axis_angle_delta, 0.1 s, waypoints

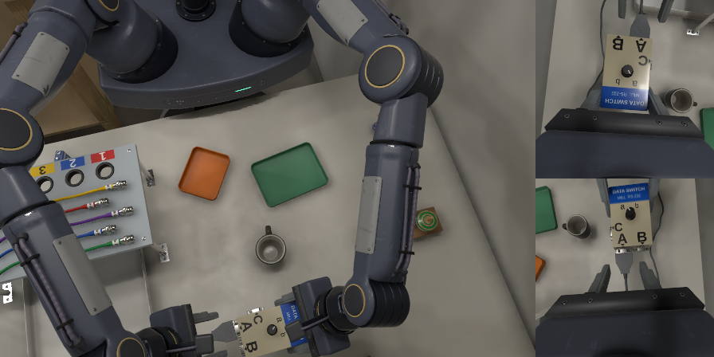R 660 -93 144, -2 49 -87, 100 4 0, 52. L 672 35 120, 2 -50 -87, -100 -4 0, 70. Base. Camera 663 -10 910, -32 9 -94, 23 97 1

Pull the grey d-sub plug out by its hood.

right position: -0.1 0.9 -1.6; rotation: 0.43 -0.56 -0.71 0.3
left position: 0.0 0.0 0.1; rotation: 0.23 0.66 0.71 0.3; gripper: 6.0
base: 0.0 0.0 0.0
